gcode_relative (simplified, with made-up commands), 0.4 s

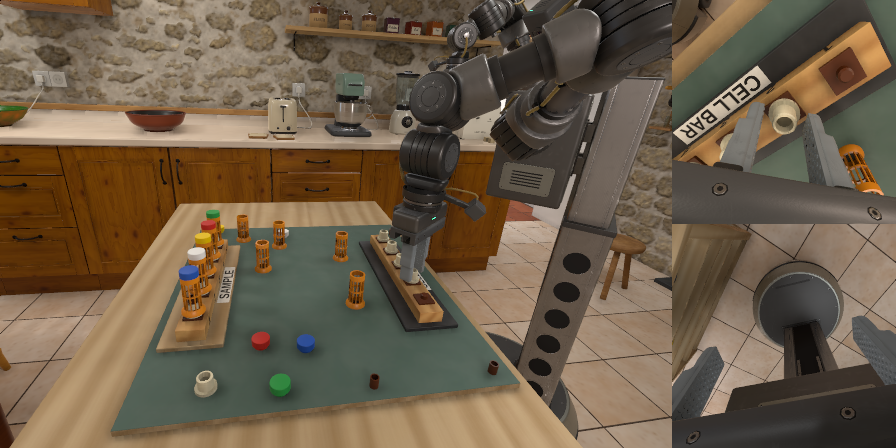R 317 15 1144, 0 0 -100, 0 -100 0, 110. L 143 622 912, 0 0 -100, 9 100 0, 34. Base. Camera -49 1160 1222, 52 -76 -38, -82 -58 5

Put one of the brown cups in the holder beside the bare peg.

T2 G91 G1 X-38.4 Y23.9 Z19.8
